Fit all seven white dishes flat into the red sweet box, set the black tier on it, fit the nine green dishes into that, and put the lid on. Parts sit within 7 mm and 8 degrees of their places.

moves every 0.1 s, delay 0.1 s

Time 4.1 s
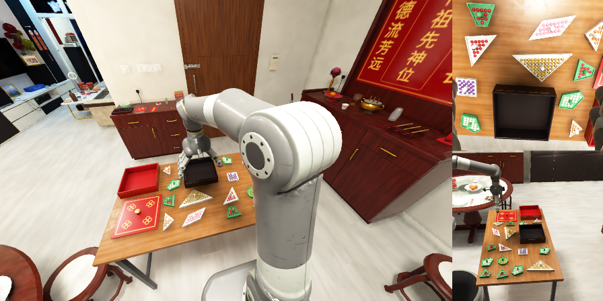C538 R465624377500600500404500474152t500408676i530590678m500590678r470590678e515532295 E485538

hold
B500500504
B500500514
B500500529
R499500499 B500500542
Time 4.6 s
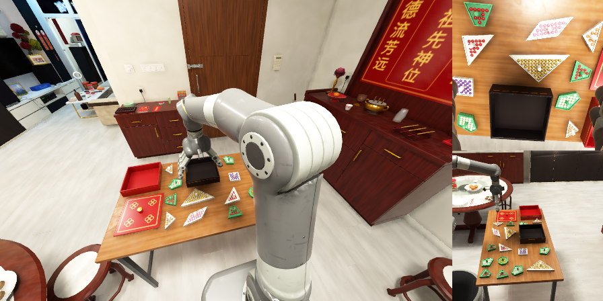C538 R465624377500600500404500474152t500408676i530590678m500590678r470590678e515532295 E485538

B500500553
R499500499 B500500562
B500500569
B500500572
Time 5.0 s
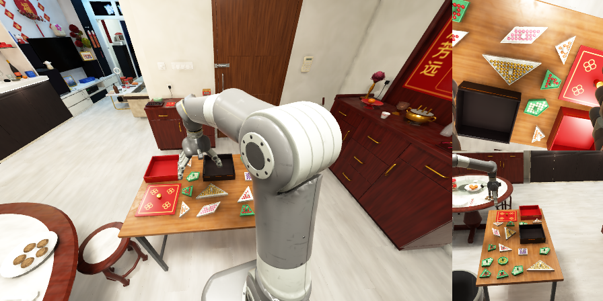C538 R465624377500600500404500474152t500408676i530590678m500590678r470590678e516532295 E485538

B500500572
R500500500 B500500569
B500500565
B500500556
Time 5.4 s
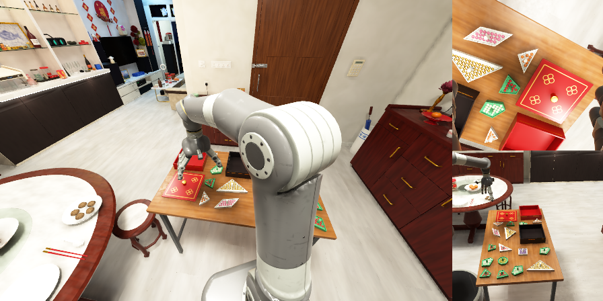C538 R465624377500600500404500474152t500408676i530590678m500590678r470590678e516532295 E485538

B500500545
B500500532
R502500501 B500500519
B501500509
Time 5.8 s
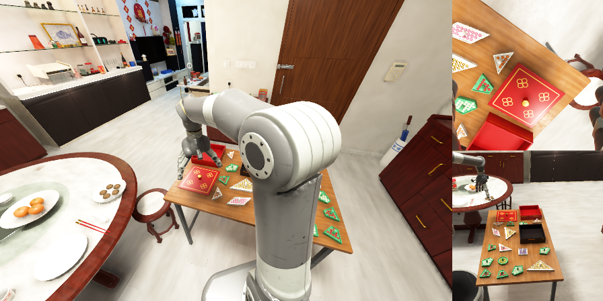C538 R465624377500600500404500473152t500408676i530590678m500590678r470590678e515532295 E485538

B507500510
B515500522
B524501536
B531501548
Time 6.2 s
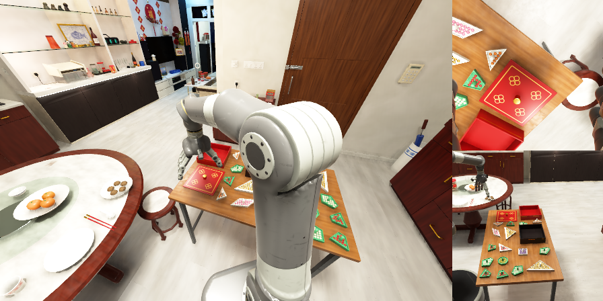C538 R465624377500600500404500474152t500408676i530590678m500590678r470590678e514532295 E485538

R499500500 B538502557
R499500500 B543503566
R498500500 B547503571
B548503572
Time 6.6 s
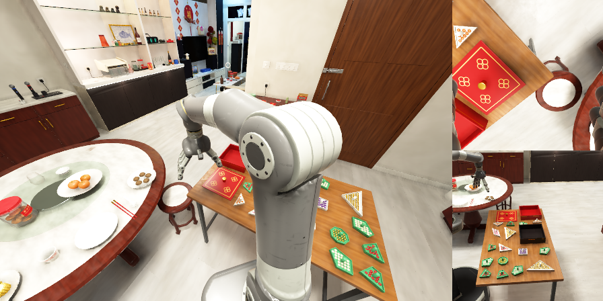C538 R465624377500600500404500474152t500408676i530590678m500590678r470590678e514532295 E485538

B548503573
B547503571
B544503566
B538502558
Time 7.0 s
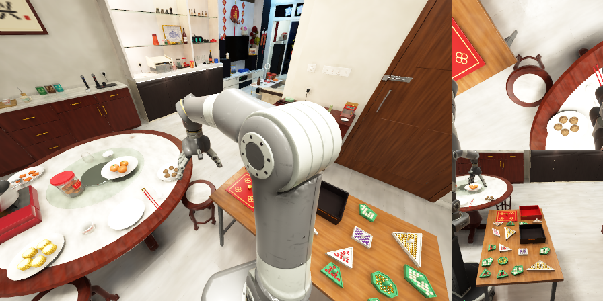C538 R465624377500600500404500474152t500408676i530590678m500590678r470590678e516532292 E485538

B531502547
B524501536
B515501522
R502500500 B506501510
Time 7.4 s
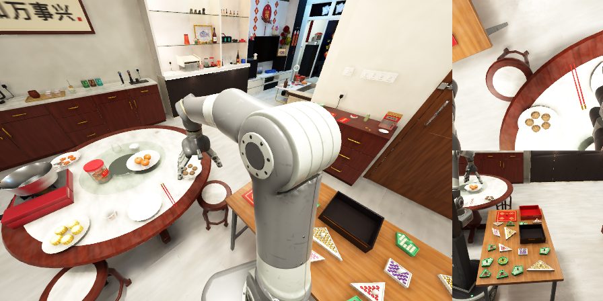C538 R465624377500600500404500474152t500408676i530590678m500590678r470590678e515532294 E485538

R503499499
hold
R500500501
hold
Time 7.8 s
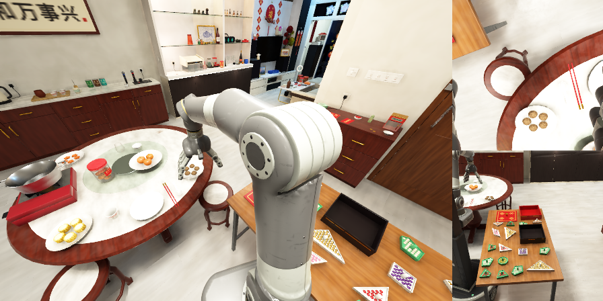C538 R465624377500600500404500474152t500408676i530590678m500590678r470590678e515532295 E485538

hold
hold
B500500500 E494501
E474506
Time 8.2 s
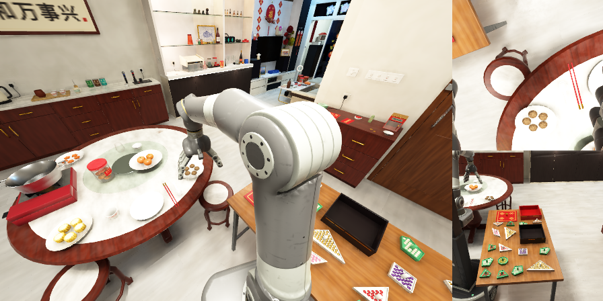C538 R465624377500600500404500473152t500408676i530590678m500590678r470590678e515532295 E485538

E443514
E409523
E381530
E364534
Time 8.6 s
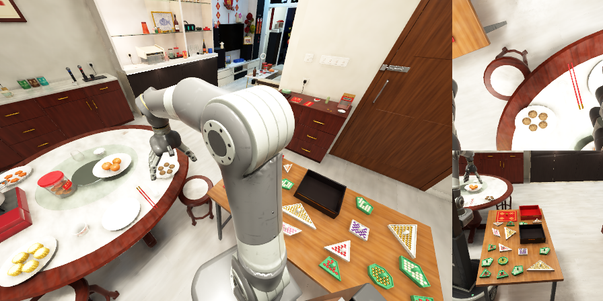C542 R428622365500600500414500449152t500408676i530590678m500590678r470590678e498530298 E470542

E360534
E370532
E392527
E425519
